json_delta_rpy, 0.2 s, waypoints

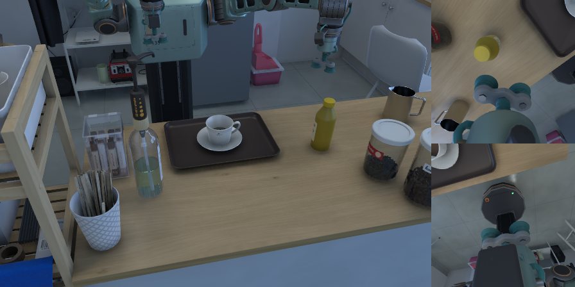R 479 -80 1153, 0 0 -100, 0 -100 0, 40. L 696 399 1116, 3 1 -100, -85 -53 -3, 40. Camera 1639 -138 1617, -78 17 -61, 21 98 0

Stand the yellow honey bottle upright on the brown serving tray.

{"right": {"position": {"x": 0.0, "y": 0.4, "z": 0.0}, "rotation": {"roll": 0.0, "pitch": 0.1, "yaw": 0.0}}, "left": {"position": {"x": 18.5, "y": 0.5, "z": -10.3}, "rotation": {"roll": -0.1, "pitch": -0.5, "yaw": -6.0}}}
